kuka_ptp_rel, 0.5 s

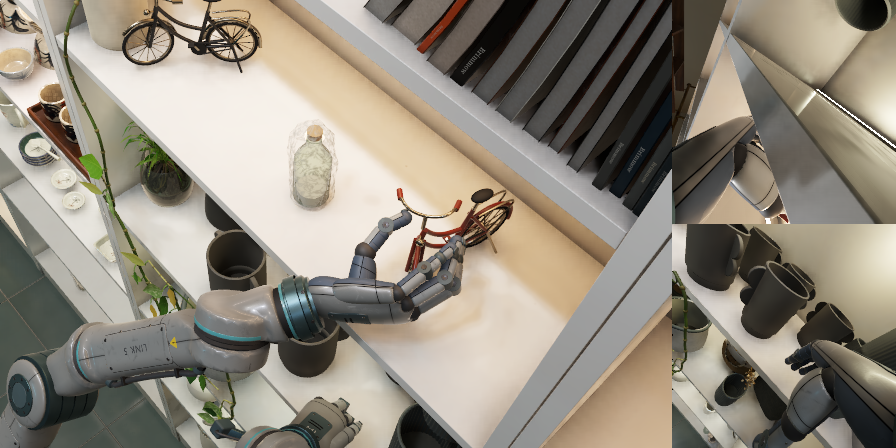R joints 159 52 71 117 77 106 -153, 409 -123 40, 0 0 -100, 100 0 0, 93, tips 15 -10 122, 21 103 119, 4 105 123, -13 105 119, -28 101 98. L joints 145 -5 103 40 -92 -41 -51, 527 -166 461, 95 -1 31, 3 100 -4, 50, tips 15 -15 122, 21 -80 123, 4 -80 123, -13 -80 119, -28 -83 106. Torso joints 842. Camera 95 -308 1098, 50 29 -82, 58 -81 7

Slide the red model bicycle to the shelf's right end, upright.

R: PTP_REL {A1 -0.10, A2 0.03, A3 -0.05, A4 0.01, A5 -0.04, A6 -0.10, A7 0.02}
L: PTP_REL {A1 6.22, A2 4.38, A3 -0.93, A4 11.79, A5 -1.66, A6 -7.15, A7 14.26}
L: GRIP(52.0)
